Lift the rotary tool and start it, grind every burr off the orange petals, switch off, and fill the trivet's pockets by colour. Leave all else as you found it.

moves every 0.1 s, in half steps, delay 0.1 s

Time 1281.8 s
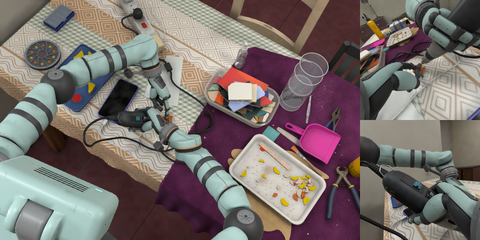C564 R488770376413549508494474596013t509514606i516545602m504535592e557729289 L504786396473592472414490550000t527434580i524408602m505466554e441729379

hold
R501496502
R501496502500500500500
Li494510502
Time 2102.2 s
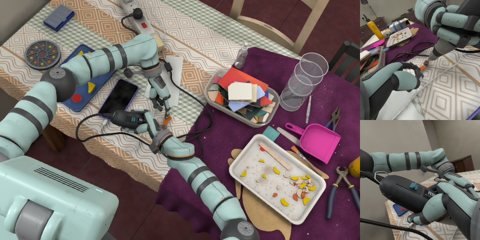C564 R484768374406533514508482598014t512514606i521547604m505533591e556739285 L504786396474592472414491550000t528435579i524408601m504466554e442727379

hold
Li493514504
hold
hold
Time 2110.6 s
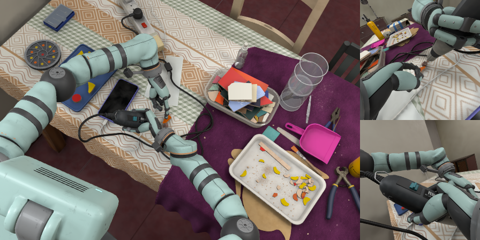C564 R484768375406533511505483598014t512514606i521547604m505533591e556737286 L504786396474592472414491550000t528435579i524408602m504466554e441727379

R498496501499502498500 Li493511503
hold
hold
hold
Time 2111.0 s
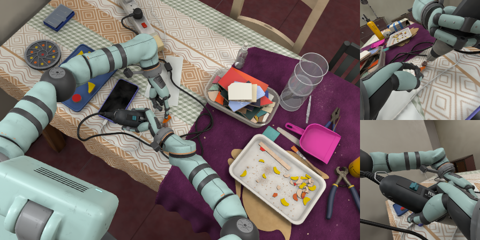C564 R484768375406533512507483598014t512514606i521547604m505533591e556737286 L504786396474592472414491550000t528435579i524408602m504466554e441727379

hold
hold
hold
hold
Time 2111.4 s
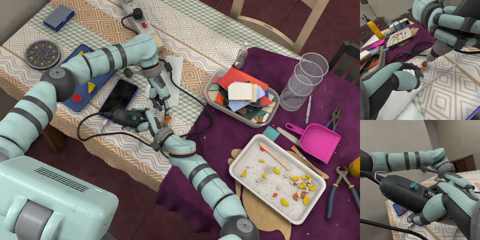C564 R484768375406533512507483598014t512514606i521547604m505533591e556737286 L504786396474592472414491550000t528435579i524408602m504466554e441727379

R502496499500498500500
hold
hold
R502498499500498500500
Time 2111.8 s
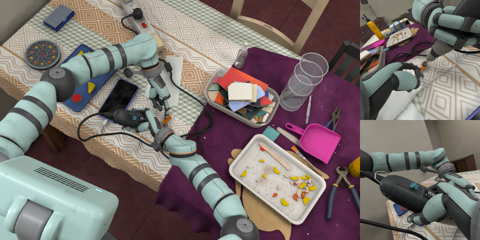C564 R484768375406533511506483598014t512514606i521547604m505533591e556737286 L504786396474592472414491550000t528435579i524408602m504466554e441727379

hold
R502496499 Li492511503
R502496499500498500500
hold
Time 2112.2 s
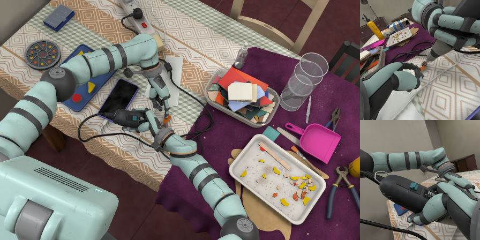C564 R484768375406533511505483598014t512514606i521547604m505533591e556737286 L504786396474592472414491550000t528435579i524408602m504466554e441727379

R502496499500498497500
R502496499500496497500
R500498497500496500500
R500498497 Li493511503
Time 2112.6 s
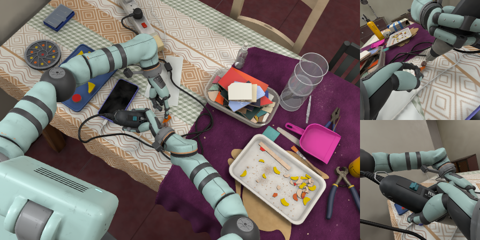C564 R484768375406533509503482598014t512514606i521547604m505533591e556736286 L504786396474592472414491550000t528435579i524408602m504466554e441727379

R502498499500498500500
hold
R502496499
R500496497500496500500
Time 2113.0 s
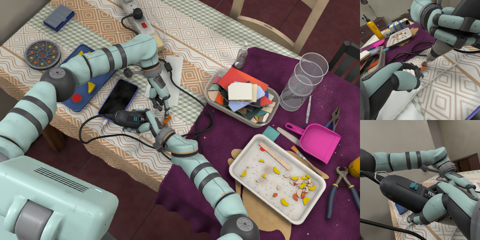C564 R485768374406533508503483598014t512514606i521547604m505533591e556736286 L504786396474592472414491550000t528435579i524408602m504466554e441727379

R503496497
hold
R502496499
R500496497500498497500
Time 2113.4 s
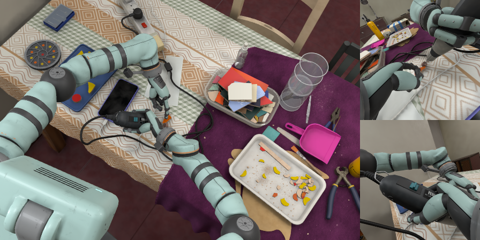C564 R485768374406532507501483598014t512514606i521547604m505533591e556736287 L504786396474592472414491550000t528435579i524408602m504466554e441727379

hold
R502496499500498500500
R502498499500498500500
R502498499
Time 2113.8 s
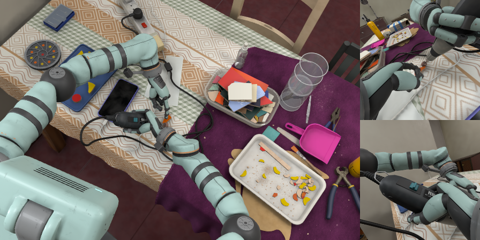C564 R485768374406533506500482598014t512514606i521547604m505533591e556735287 L504786396474592472414491550000t528435579i524408602m504466554e441727379

R502496499500498500500
hold
hold
hold
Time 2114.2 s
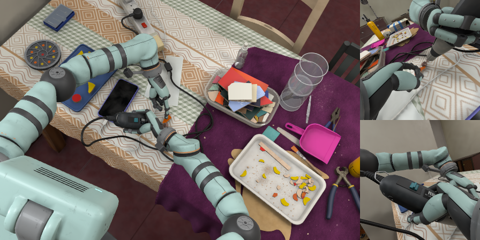C564 R485768373406533505499482598014t512514606i521547604m505533591e556735287 L504786396474592472414491550000t528435579i524408602m504466554e441727379

hold
R501496502
R500496503499502498500
R500496503
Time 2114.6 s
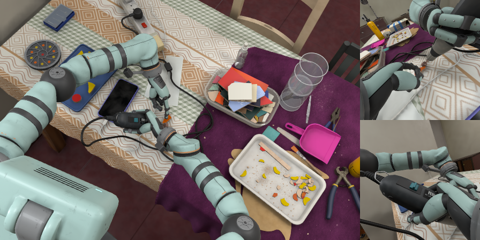C564 R485768374406533505499483598014t512514606i521547604m505533591e556735287 L504786396474592472414491550000t528435579i524408602m504466554e441727379

R500496503502502499500
R500496503502502499500
R500496503500504500500
hold
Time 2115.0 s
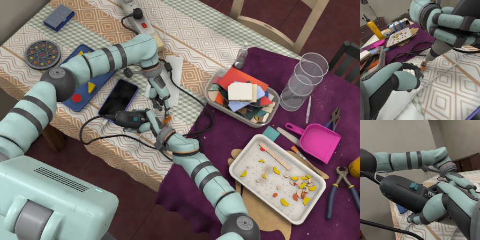C564 R485768374406533507501482598014t512514606i521547604m505533591e556735287 L504786396474592472414491550000t528435579i524408602m504466554e441727379

R498496501500502500500
R500498503
R500498503500502500500
R500496503500502500500
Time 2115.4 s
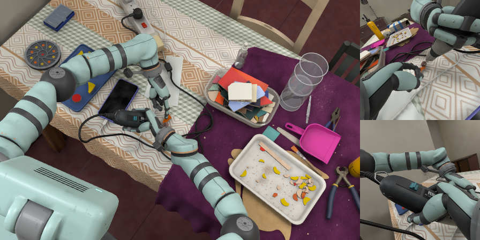C564 R485768375406533509503483598014t512514606i521547604m505533591e556736287 L504786396474592472414491550000t528435579i524408602m504466554e441727379

R498496501500502500500
R498496501500502500500
R500496503502502499500
R500496503502502499500
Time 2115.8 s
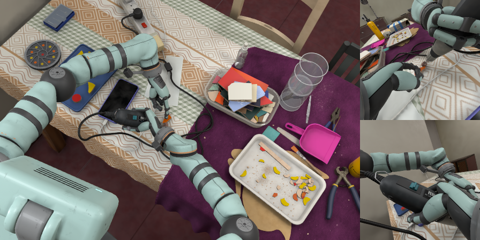C564 R484768376406533511506483598014t512514606i521547604m505533591e556737286 L504786396474592472414491550000t528435579i524408602m504466554e441727379

R500496503500502500500 Li494510503
R500496503500502500500
hold
R501496502500502500500
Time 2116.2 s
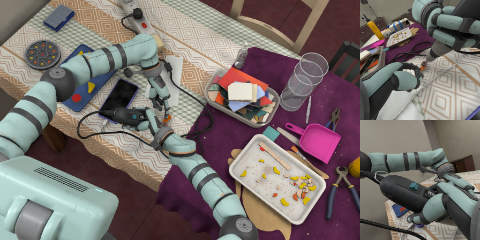C564 R484767376406533513508482598014t512514606i521547604m505533591e555738286 L504786396474592472414491550000t528435579i524408602m504466554e441727379

R501496502500500500500
hold
R500498497 Li493511503
hold
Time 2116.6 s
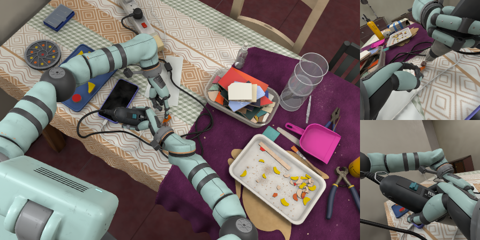C564 R484767377406533514508483598014t512514606i521547604m505533591e555738286 L504786396474592472414491550000t528435579i524407602m504466554e441727379

hold
R500496500502498499500
Li494511503
R502496499499498498500
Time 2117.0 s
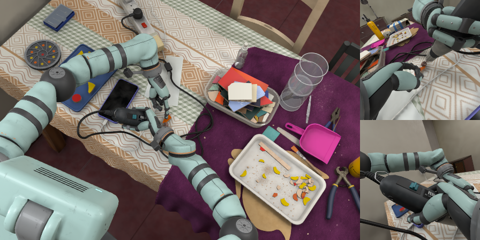C564 R484768376406533514508482598014t512514606i521547604m505533591e555738286 L504786396474592472414491550000t528435579i524407602m504466554e441727379

hold
R502496499500498500500
hold
hold
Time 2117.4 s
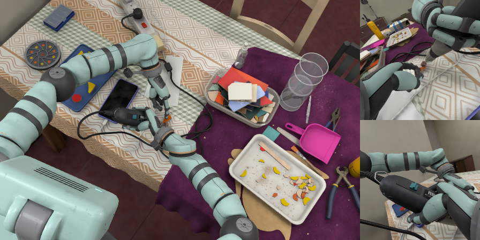C564 R484767376406533513507483598014t512514606i521547604m505533591e556737286 L504786396474592472414491550000t528435579i524408602m504466554e441727379

hold
hold
R500498500500498500500 Li493512503
hold
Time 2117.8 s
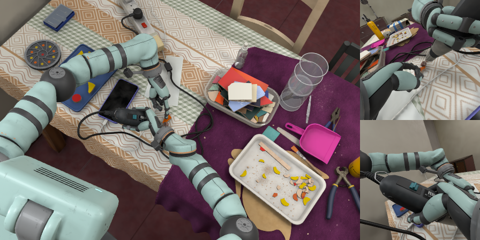C564 R484767376406533513507483598014t512514606i521547604m505533591e556737286 L504786396474592472414491550000t528435579i524408602m504466554e441727379

R502496499
hold
hold
hold
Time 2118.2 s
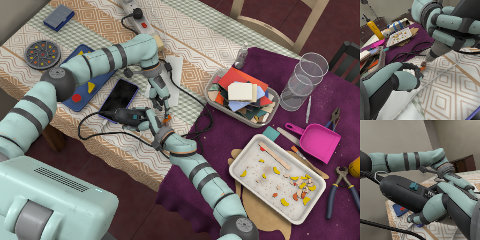C564 R485768376406533512507483598014t512514606i521547604m505533591e556737286 L504786396474592472414491550000t528435579i524408602m504466554e441727379

hold
R500496500500498500500
hold
R502498499 Li494511503
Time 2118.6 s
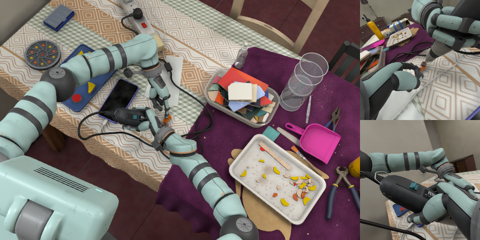C564 R485767376406533512506483598014t512514606i521547604m505533591e555737286 L504786396474592472414491550000t528435579i524408602m504466554e441727379

hold
hold
hold
R501496502
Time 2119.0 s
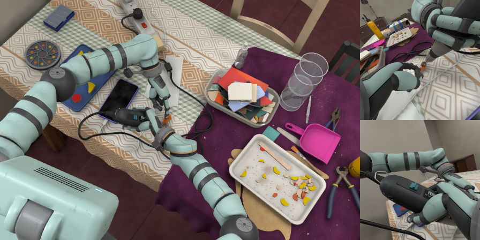C564 R485768376406533511506483598014t512514606i521547604m505533591e556737286 L504786396474592472414491550000t528435579i524408602m504466554e441727379

hold
R500496503
R500496503502502499500
hold
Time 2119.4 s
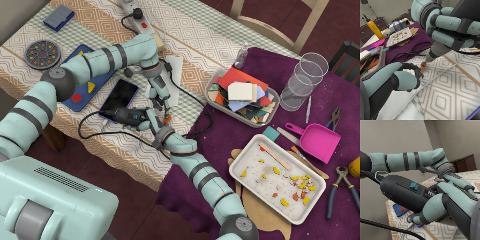C564 R485768377406533512506483598014t512514606i521547604m505532591e555737286 L504786396474592472414491550000t528435579i524408602m504466554e441727379

hold
R502496499500498500500
hold
hold
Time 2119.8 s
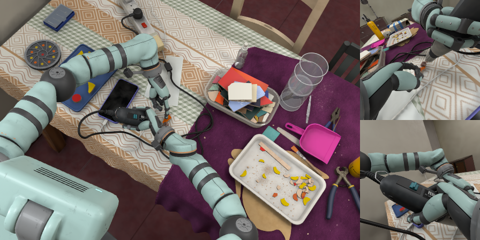C564 R485768377406533513507482598014t512514606i521547604m505532591e555738286 L504786396474592472414491550000t528435579i524408602m504466554e441727379

hold
R500496500500498497500
hold
R502496499500498500500
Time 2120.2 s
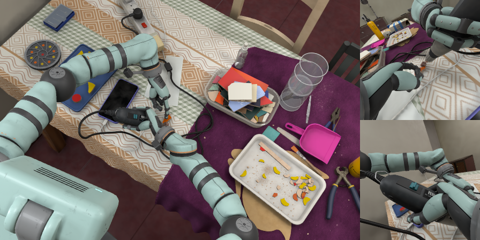C564 R485767377407533512506482598014t512514606i521547604m505533591e555737287 L504786396474592472414491550000t528435579i524408602m504466554e441727379

hold
R502496499500498500500
hold
hold
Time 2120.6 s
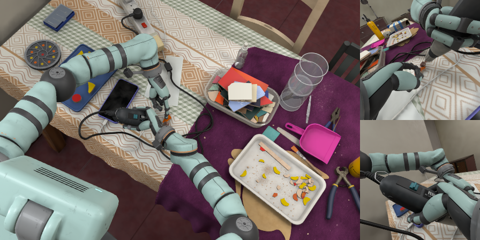C564 R485767376406533511506482598014t512514606i521547604m505533591e556737287 L504786396474592472414491550000t528435579i524408602m504466554e441727379

hold
R500498500500498500500
hold
hold
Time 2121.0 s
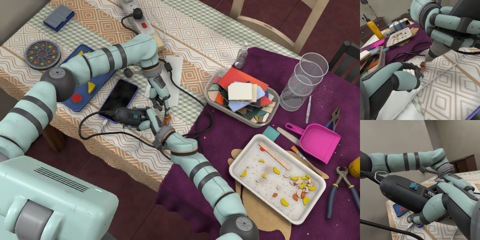C564 R485767376406533511505483598014t512514606i521547604m505532591e555737287 L504786396474592472414491550000t528435579i524408602m504466554e441727379

R502496499 Li493512504
R502496499502498499500
hold
R500496500500498500500 Li493511503
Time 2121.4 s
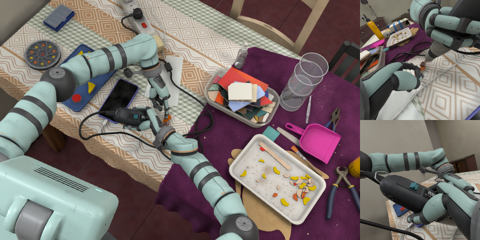C564 R485767376406533511505482598014t512514606i521547604m505532591e556736287 L504786396474592472414491550000t528435579i524408602m504466554e441727379

Li493510503
R502496499
hold
R502498499500498500500
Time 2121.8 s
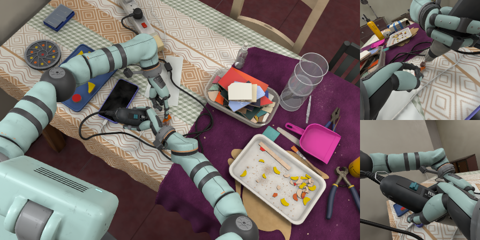C564 R485767376406533510505482598014t512514606i521547604m505532591e556736287 L504786396474592472414491550000t528435579i524408602m504466554e441727379

hold
Li493510502
R500496500502498499500
hold
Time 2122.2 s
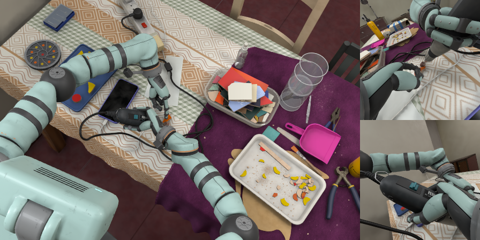C564 R485767376406533510504482598014t512514606i521547604m505532591e555736287 L504786396474592472414491550000t528435579i524407602m504466554e441727379

R502496499499498498500 Li493512503
hold
R502496499500498500500
hold
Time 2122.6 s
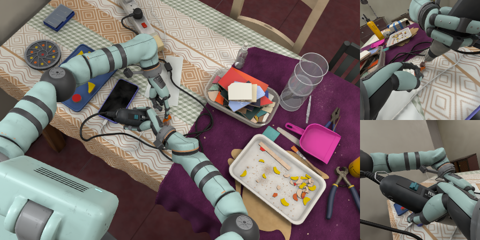C564 R485767376406533509503483598014t512514606i521547604m505533591e556735287 L504786396474592472414491550000t528435579i524407602m504466554e441727379

hold
R500496500502498499500
hold
R502496499500498500500
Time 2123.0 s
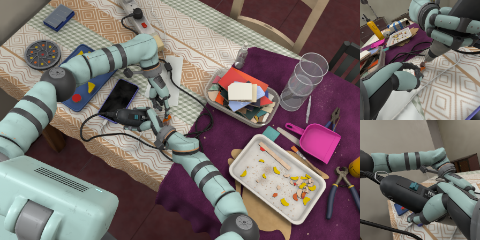C564 R485767376406533508503482598014t512514606i521547604m505532591e556736287 L504786396474592472414491550000t528435579i524408602m504466554e441727379

hold
hold
Li493512504
hold
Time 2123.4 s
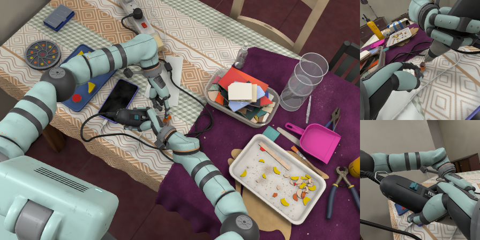C564 R485767376406533508502482598014t512514606i521547604m505533591e556735287 L504786396474592472414491550000t528435579i524408602m504466554e441727379

hold
hold
hold
Li493512503
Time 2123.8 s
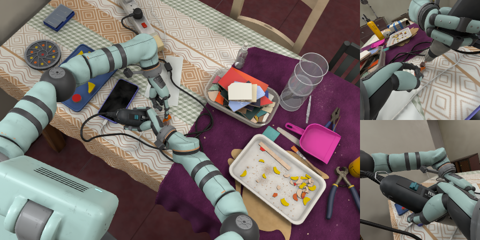C564 R485767376406533508502482598014t512514606i521547604m505532591e556735287 L504786396474592472414491550000t528435579i524407602m504466554e441727379

R500496503500502500500
hold
Li493512503
R500496500502502499500
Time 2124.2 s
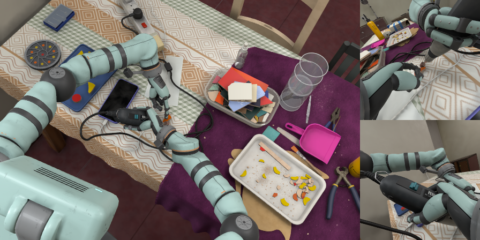C564 R485767376406533509503483598014t512514606i521547604m505532591e555736287 L504786396474592472414491550000t528435579i524408602m504466554e441727379

hold
hold
R500498500499498498500
hold
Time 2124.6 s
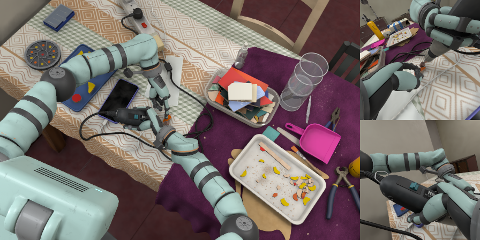C564 R485767376406533510504482598014t512514606i521547604m505533591e555736287 L504786396474592472414491550000t528435579i524408602m504466554e441727379

R502496499500498500500
hold
hold
hold
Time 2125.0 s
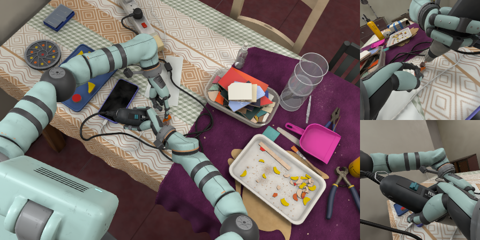C564 R485767376406533509504482598014t512514606i521547604m505533591e556736287 L504786396474592472414491550000t528435579i524408602m504466554e441727379

hold
R502498499500498500500
hold
hold
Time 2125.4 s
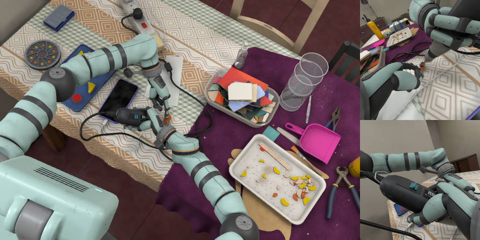C564 R485768376406533509503482598014t512514606i521547604m505533591e555736287 L504786396474592472414491550000t528435579i524408602m504466554e441727379

R500496500500498497500
hold
R502496499500498500500
hold
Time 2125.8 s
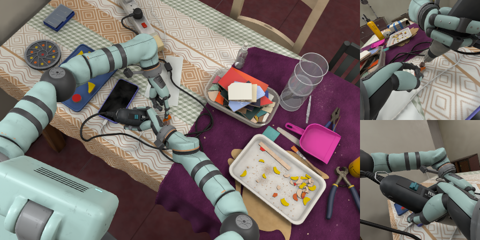C564 R485767376406533508502482598014t512514606i521547604m505532591e555735288 L504786396474592472414491550000t528435579i524408602m504466554e441727379

R502496499500498500500
hold
hold
hold
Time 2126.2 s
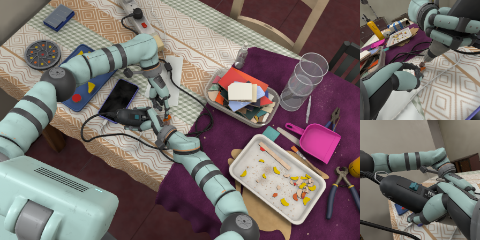C564 R486767376406533507502482598014t512514606i521547604m505533591e556735288 L504786396474592472414491550000t528435579i524408602m504466554e441727379

hold
R500498500500498500500
R502498499
hold
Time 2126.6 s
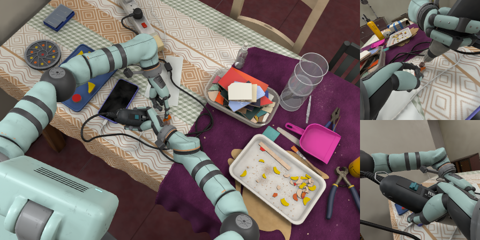C564 R486767376406533507501482598014t512514606i521547604m505532591e555735288 L504786396474592472414491550000t528435579i524408602m504466554e441727379

hold
hold
R500496500500498500500 Li493512502
hold
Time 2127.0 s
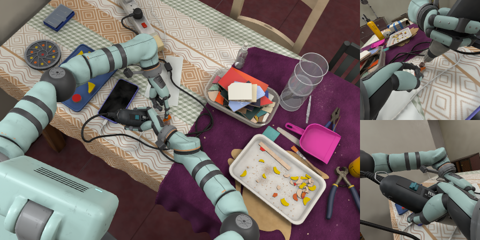C564 R486767376406533507501483598014t512514606i521547604m505533591e555735288 L504786396474592472414491550000t528435579i524408602m504466554e441727379

R502496499
Li493513503
R502498499502498499500
hold
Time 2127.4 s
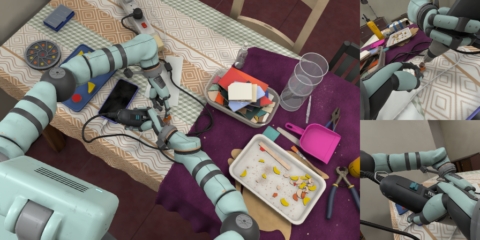C564 R486767375406533506500482598014t512514606i521547604m505533591e555735288 L504786396474592472414491550000t528435579i524408601m504466554e441727379

R500496500499498498500
hold
Li493512504
hold
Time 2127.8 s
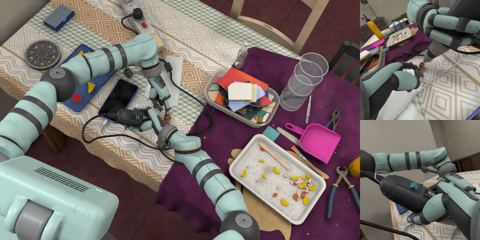C564 R486767375406533505500483598014t512514606i521547604m505533591e555734288 L504786396474592472414491550000t528435579i524408601m504466554e441727379

R502496499500498500500 Li493513504
Li493512504
hold
hold
